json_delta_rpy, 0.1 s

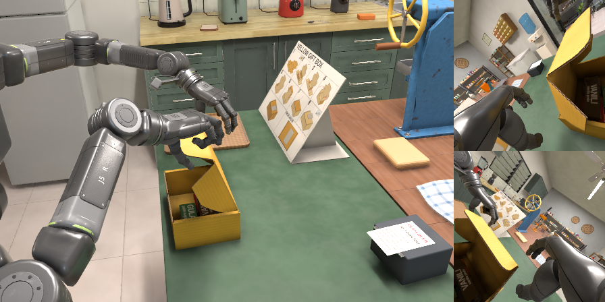R 508 -59 258, 39 21 -89, 76 48 45, 60, tips 15 9 125, 24 84 125, 6 85 125, -10 40 66, -21 39 60. L 575 221 166, 23 -19 -95, -69 66 -30, 60, tips 15 -10 124, 24 -84 125, 6 -84 125, -10 -41 66, -21 -39 59. Base. Camera 459 -829 688, 11 86 -49, 99 -15 -3

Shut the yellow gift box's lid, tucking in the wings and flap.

{"right": {"position": {"x": 1.0, "y": -2.0, "z": -5.0}, "rotation": {"roll": 1.1, "pitch": -2.3, "yaw": -0.4}}, "left": {"position": {"x": -8.6, "y": 2.3, "z": 5.6}, "rotation": {"roll": -1.5, "pitch": -2.3, "yaw": 2.5}, "grip": 0.63}}
